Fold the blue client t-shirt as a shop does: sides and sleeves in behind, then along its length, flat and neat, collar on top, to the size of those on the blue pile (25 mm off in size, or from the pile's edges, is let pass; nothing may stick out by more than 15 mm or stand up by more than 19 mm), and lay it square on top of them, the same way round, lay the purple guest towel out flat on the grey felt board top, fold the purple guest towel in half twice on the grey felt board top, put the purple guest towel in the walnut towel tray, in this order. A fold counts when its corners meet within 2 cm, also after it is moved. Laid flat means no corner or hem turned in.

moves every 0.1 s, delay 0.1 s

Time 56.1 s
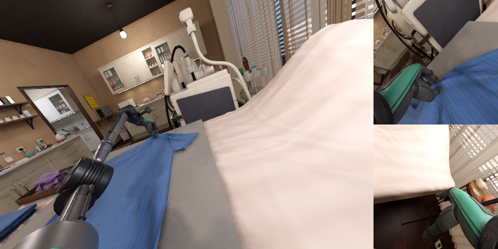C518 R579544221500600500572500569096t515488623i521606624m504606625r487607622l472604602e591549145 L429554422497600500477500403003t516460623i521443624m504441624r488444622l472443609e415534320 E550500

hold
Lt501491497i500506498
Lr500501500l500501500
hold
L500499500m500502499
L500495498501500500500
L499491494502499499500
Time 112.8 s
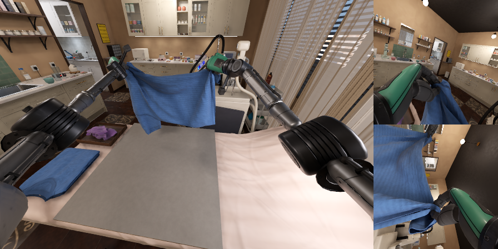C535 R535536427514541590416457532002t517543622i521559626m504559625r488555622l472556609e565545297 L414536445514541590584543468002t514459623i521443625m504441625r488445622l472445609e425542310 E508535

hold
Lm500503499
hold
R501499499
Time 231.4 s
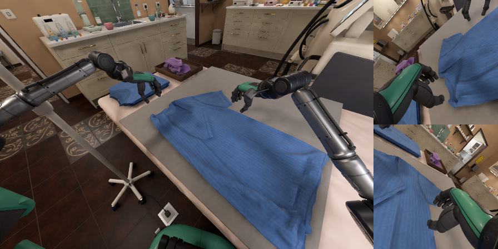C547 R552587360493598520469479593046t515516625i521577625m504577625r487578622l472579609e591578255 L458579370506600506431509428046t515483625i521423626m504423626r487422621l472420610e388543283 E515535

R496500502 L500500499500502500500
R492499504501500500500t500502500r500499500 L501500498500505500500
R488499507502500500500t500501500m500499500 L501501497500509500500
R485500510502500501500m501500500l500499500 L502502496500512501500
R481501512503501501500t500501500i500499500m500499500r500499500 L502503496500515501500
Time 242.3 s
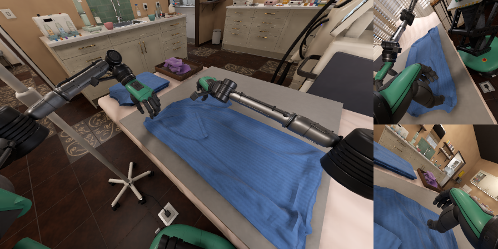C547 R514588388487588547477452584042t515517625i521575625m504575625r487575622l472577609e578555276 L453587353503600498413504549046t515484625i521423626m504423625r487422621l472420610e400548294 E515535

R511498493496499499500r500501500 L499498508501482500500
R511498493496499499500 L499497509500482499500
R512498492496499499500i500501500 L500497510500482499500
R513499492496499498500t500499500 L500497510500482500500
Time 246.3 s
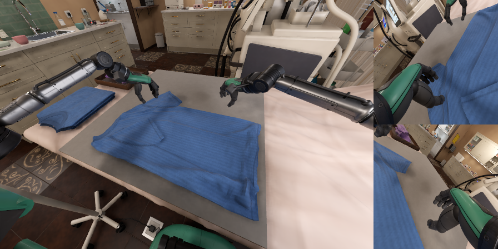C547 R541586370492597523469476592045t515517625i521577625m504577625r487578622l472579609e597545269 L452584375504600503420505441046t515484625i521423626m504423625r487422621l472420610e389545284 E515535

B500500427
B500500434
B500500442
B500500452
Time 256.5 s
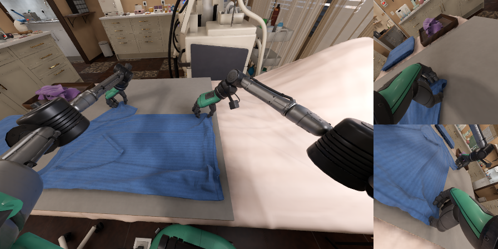C547 R516603363498599516400497508033t515525623i521573625m504574625r487571622l472573609e570552279 L400604397496599513600504498034t516477623i521428625m504427625r487430621l473428610e419551305 E515535

Rt500496501i500499500m500499500r500502500l500502500 Lt499503501i500498501m500499500r500497500l500497500
Rt501501500r500496500l501496500 L499503501i500499501m500500501r500496500l500496500
Rt501506500i500497500m500499500 Lt499503501
Ri500497500m500499500 Lt499503501
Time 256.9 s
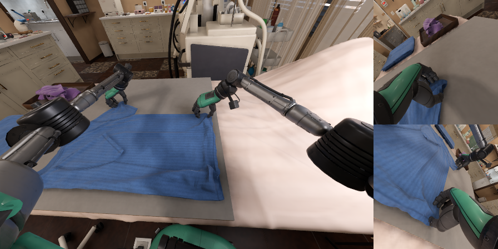C547 R516603363498599516400497508033t515525623i521573625m504573625r487571622l473573609e570552280 L400604397496599513600505498036t515478624i521427625m504427625r487427621l473425610e419551305 E515535

Rr500498500l500498500
Rt501507499i500495500m500497500r500498500l500498500 Lt500499500i500502499m500502499r500505500l500504500
Rt501505499i500496500r500498500l500498500 Lt500494499i500504499m500503499r500507500l500507500
Rt501506499i500496500m500497500r500498500l500498500 Lt500490498i500506499m500504499
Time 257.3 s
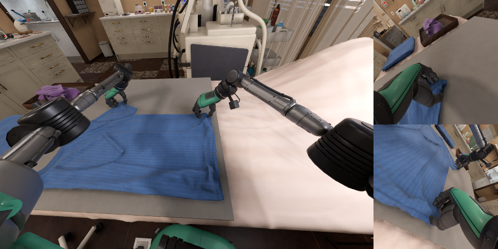C547 R516603363498599516400497508026t515529624i521570625m504571625r487568622l473570609e570552280 L400604397496599513600505498034t515477624i521429625m504428625r487429621l473427610e419551305 E515535

Rt501502500r500497500l500497500 Lt501487497i500506499m500504499
Rt501502500i500496499m500498500 Li500505499
Rt500501500r500498500l500498500 Lt501492499i500504500m500503500r500502500l500502500
Rt500500501r500498500l500498500 Lm500503500r500502500
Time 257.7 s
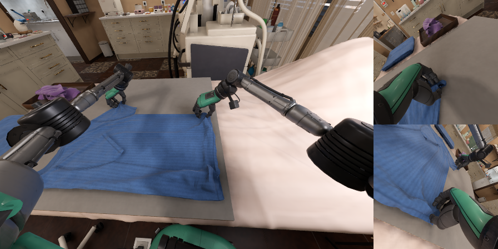C547 R516603363498599516400497508022t515531623i521569625m504568625r487565622l473567610e570552279 L400605397495599512600505498017t516466621i521435624m504432624r487434621l473432610e419551305 E515535

R501503500t500503499i500496499m500498499 Lt500496500i500503500m500503500r500502500l500503500
Rt500504499m500498500 Lt500498500m500504500r500504500l500504499
Rt501508497i500494499m500497499 L500502500i500502500
Rt501509497i500494499 Lt499501500r500503500l500503500
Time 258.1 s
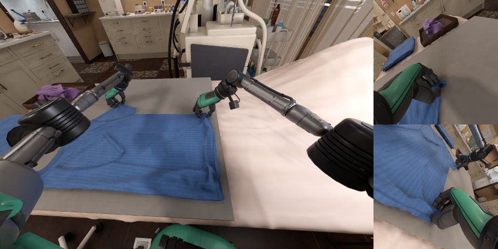C547 R516603363498599516400497508019t515533623i521567625m504567625r487563622l473565610e570552279 L400605397495599512600505498011t516462622i521438624m504435624r487437621l472436609e419551305 E515535

Rt501508498i500494499m500498499l500499500 Lt500499500i500502500m500503500r500503500
Rm500498500r500499500 Li500501500l500502500
Ri500495499 Lt500495499i500503499m500503500
Rt500503499i500495499m500498500r500498500l500499500 Lt500494499m500503500
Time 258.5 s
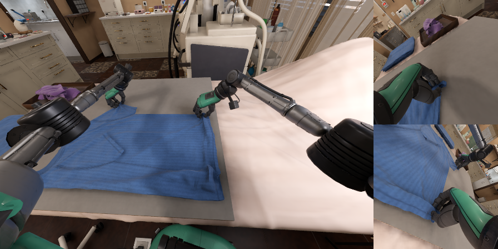C547 R515603363498599516400496508009t516540621i521564624m504565624r487563622l473564610e570553279 L400605397495599512600505498009t516462622i521440624m504437624r487440622l472438609e419551305 E515535

Ri500494499m500498500l500498500 Li500503499r500501500l500501500
Rm500498500 Lt500496499i500503500m500503500r500502500l500502500
Rt501503500r500499500 Lt500496499m500504500
Rm500498500 Li500504499r500503500l500502500
Ri499494499r500499500l500499500 Lt501495498m500504499l500502500
Rt500504499m500498500r500498500l500498500 Li499504499r500502500
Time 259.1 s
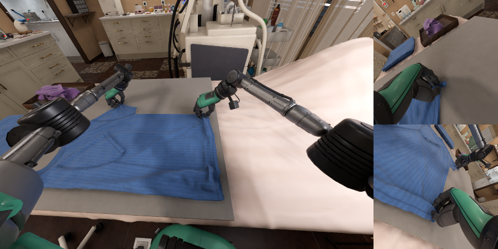C547 R515603363498599516400496508006t516542621i521563625m504562625r487560622l472562609e570553279 L400605397495599512600505498003t516459622i521442624m504440625r487443622l472441609e419551305 E515535

Ri500493498m500498499 Lr500502500
R502503501t501505498i500493498m500497499r500498500l500498500
Li500504499
Lt500494499l500501500
Lm500502500
Li500505499m500503500
Lt501493497r500502500l500501500
Li500506498m500504499r500503500
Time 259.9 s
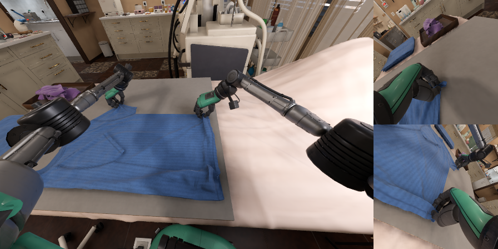C547 R515603363498599516400496508004t516542621i521562625m504560624r487558622l472559609e570553280 L400605397495599512600505498001t516458622i521443625m504441625r487444622l472443609e419551305 E515535

Li500506498l500502500
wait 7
R502502501 L501499500
R502500500 L501494499
R501498500 L500487496
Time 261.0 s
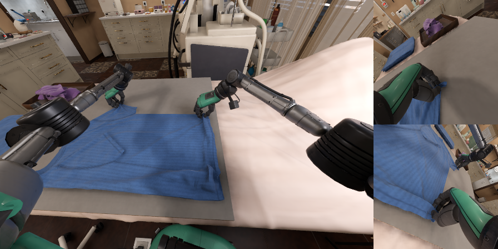C547 R515603363498599516400496508004t516542621i521562625m504560624r487558622l472559609e570552279 L400604397495599512600505498001t516459622i521443625m504443624r487446622l472445609e419551305 E515535

R501495499 L500480492
R500491498 L499476487
R500490497e507493500 L498475484
R500490496 L498477481e475492487
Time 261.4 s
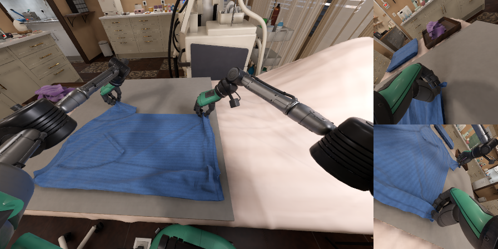C547 R515601363498599516400497508003t516542621i521561624m504560624r487558622l472559609e571552279 L400596393495599513600505498001t516459622i521443625m504443624r487447622l472445609e412549302 E515535

R500490496 L499478479
R499490495 L499480477
R500491493 L498482475
R500491492 L498484473
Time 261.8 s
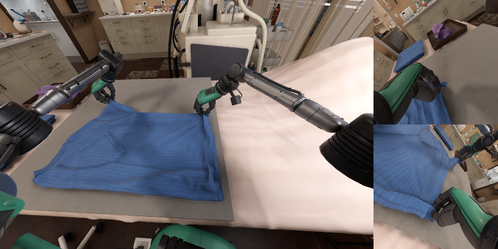C547 R515597361498599516400497508003t516542621i521561624m504560624r487558622l472559609e574549279 L399587384495599513600505498001t516459622i521443625m504443624r487447622l472445609e402547296 E515535

R500491492 L499485473
R500492492 L499487472
R499493491 L498489471
R500493490498500500500 L498491471498500500500
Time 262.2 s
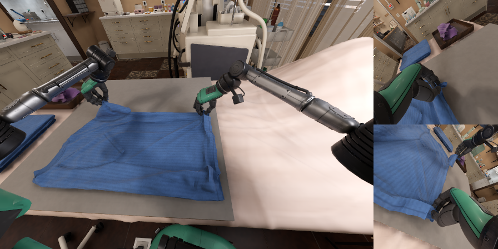C547 R515593357498599516400497508003t516542621i521561624m504560624r487558622l472559609e579549277 L398581372495599513600505498001t516459622i521443625m504443624r487447622l472445609e393545289 E515535

R500493489496500500500 L498492471496500500500
R500494488495500501500 L498493471495500500500
R499495486494500501500 L498494471495500500500
R499495485494500500500 L499495470495500500500e488487484
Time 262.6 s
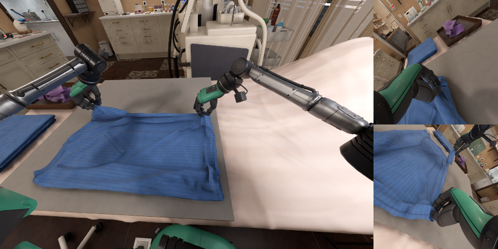C547 R515591352498599511400497509003t516542621i521561624m504560624r487558622l472559609e581548276 L398578360495599509600506498001t516459622i521443625m504443624r487447622l472445609e387542281 E515535

R499495484494500500500 L499495471495500500500e487482482
R500496484495500500500 L498496473496499499500e489482484
R500497486496500500500 L498498477496499499500e491487486
R499497489497500500500 L499498482497500500500e493490489
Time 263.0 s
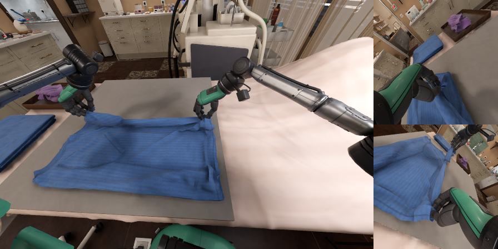C547 R515589346498600503400497509003t516542621i521561624m504560624r487558622l472559609e584548275 L397576348495600503600505498001t516459622i521443625m504443624r487447622l472445609e382536274 E515535

R499498493497500500500 L499499487498500500500e496493493
R500500496 L500500493e498496497
L500501498499500500500
hold
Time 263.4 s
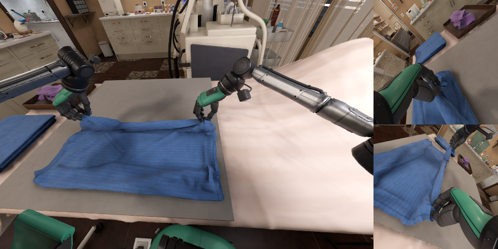C547 R514589343498600500400498509003t516542621i521561624m504560624r487558622l472559609e585548275 L397576344495600501600505498001t516459622i521443625m504443624r487447622l472445609e380533271 E515535

hold
hold
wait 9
R500501499
Re500497498 L500500500e500495500
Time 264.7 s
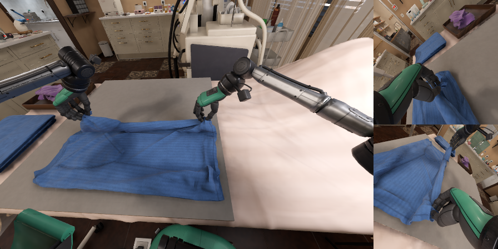C547 R514589343498600500400498509003t516542621i521561624m504560624r487558622l472559609e585548275 L397576344495600500600505498001t516459622i521443625m504443624r487447622l472445609e380533271 E515535

Re498493497 L500501500e501490500
R500499500e495490496 Le501486499
Re493489495 Le501484500
Re492488494 Le502482500
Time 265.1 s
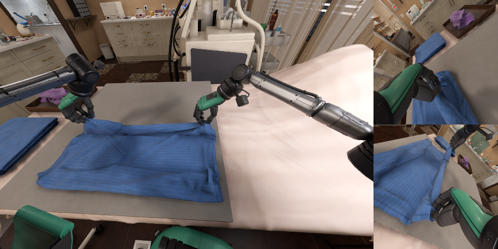C545 R515593345498600500400498509003t516542621i521561624m504560624r487558622l472559609e585550276 L397581346495600501600505498001t516459622i521443625m504443624r487447622l472445609e380534273 E515535

Re491487494 Le502482500
Re490487494 Le502482500
Re490487494 L500500499e502482500
Re490486494 Le502481501
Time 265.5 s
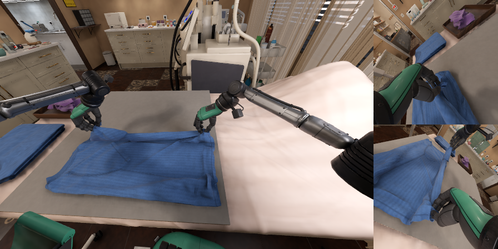C543 R516603349498600500400498509003t516542621i521561624m504560624r487558622l472559609e582554278 L399591351495600500600505498001t516459622i521443625m504443624r487447622l472445609e382537277 E515535

R500500499e490486494 Le503482501
Re489486495 Le503482501
Re490488496 L500499499e503485501
R500500499e493491497 Le502489501
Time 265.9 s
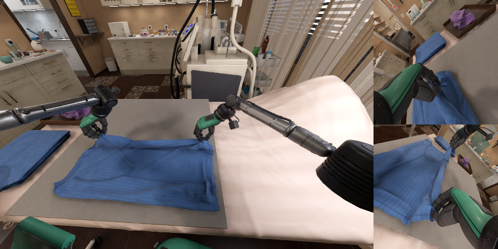C541 R517613353498600500400498509003t516542621i521561624m504560624r487558622l472559609e579558279 L400600355495600500600505497001t516459622i521443625m504443624r487447622l472445609e385539282 E515535

R500499500e496495498 L500499500
R500499500e498498499
hold
hold
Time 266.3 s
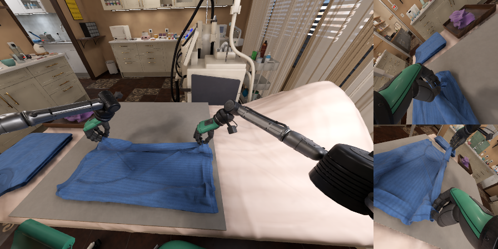C540 R518616354498600500400498509003t516542621i521561624m504560624r487558622l472559609e577559280 L400604356495600500600505497001t516459622i521443625m504443624r487447622l472445609e386539283 E515535

hold
hold
R500499497502500500500 L500499495501500500500
R500499494504500500500 L500500490502500500500
R501500490506500500500 L499501484503501499500
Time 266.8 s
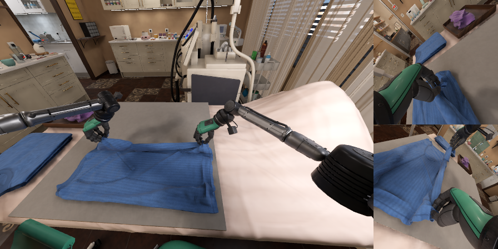C540 R518616354498600502400498509003t516542621i521561624m504560624r487558622l472559609e578559279 L400604355495600501600505497001t516459622i521443625m504443624r487447622l472445609e385538282 E515535

R501500487507500500500 L499502480504501499500
R500501485509500500500 L499505475505501500500
R499501483510500500500 L499507473506500500500
R499502483510500500500 L498509472506500499500
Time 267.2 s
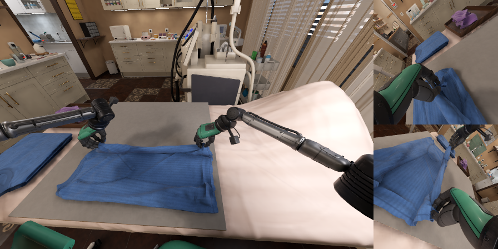C540 R518617349498599513400497509003t516542621i521561624m504560624r487558622l472559609e587561275 L400605346495600508600505496001t516459622i521443625m504443624r487447622l472445609e381538275 E515535

R500503484509500500500 L498510472506501499500
R500504484509500500500e518499487 L499511472506501500500
R499505485508500500500 L499512473506501500500
R499506486507500500500 L498514474506501500500
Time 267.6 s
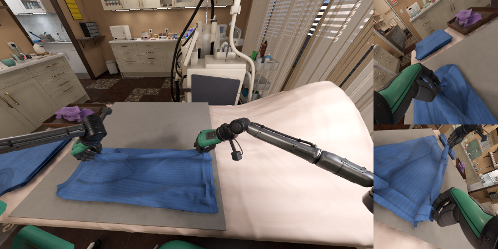C540 R518618343499596527400496509003t516542621i521561624m504560624r487558622l472559609e596562268 L399610335496598517600505496001t516459622i521443625m504443624r487447622l472445609e377538264 E515535

R499508486507500499500 L498515475506501499500
R499507487507500499500 L499516476505501499500
R499508487506500500500 L499517476505501500500
R500508489505500500500 L499516479505501500500
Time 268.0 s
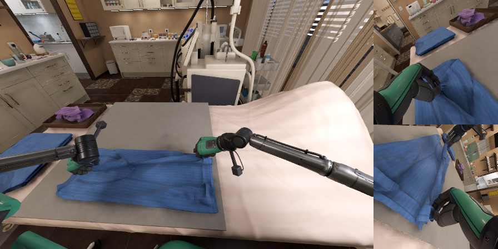C540 R517621338500593536400496509003t516542621i521561624m504560624r487558622l472559609e601563264 L399617325497597525600505495001t516459622i521443625m504443624r487447622l472445609e374537255 E515535

R500507491505500500500 L499514482504501500500e498501487
R499505493504500500500 L499510487503501500500e499502490
R499504495503500500500 L499507491502500500500e499500494
R500501498 L500503495e500498499
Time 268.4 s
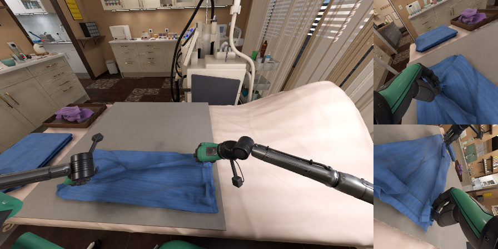C540 R517624335500591542400496509003t516542621i521561624m504560624r487558622l472559609e603564260 L398622319497595530600505494001t516459622i521443625m504443624r487447622l472445609e374537250 E515535

hold
hold
hold
L500500500
hold
